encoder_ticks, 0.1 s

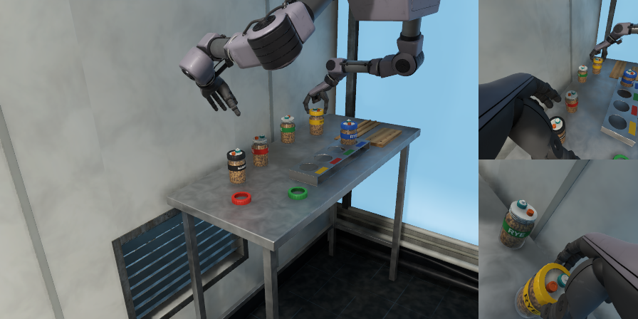R joints -1 15 88 31 -53 -26, 463 -334 115, 0 1 -100, 94 34 0, 57, tips 14 11 124, 24 83 125, 5 83 124, -12 43 56, -28 40 50. L joints -16 66 116 103 -58 -20, 352 331 322, -30 -40 -87, -77 64 -2, 86, tips 16 3 124, 25 -97 126, 5 -97 126, -15 -97 122, -38 -96 106. Torso joints 742. Base. Camera -513 1259 687, 62 -67 -39, -75 -66 -7
2037,2220,3050,2397,1444,1755,57,14,11,124,24,83,125,5,83,124,-12,43,56,-28,40,50,1866,2798,3363,3215,1390,1820,86,16,3,124,25,-97,126,5,-97,126,-15,-97,122,-38,-96,106,742,0,0,2048

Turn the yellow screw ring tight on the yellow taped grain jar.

2009,2133,3033,2075,1518,2152,43,18,51,113,22,61,122,5,63,120,-12,43,56,-27,39,51,1862,2805,3365,3220,1396,1819,86,15,3,124,25,-98,126,5,-97,126,-15,-97,122,-38,-95,107,741,0,0,2048
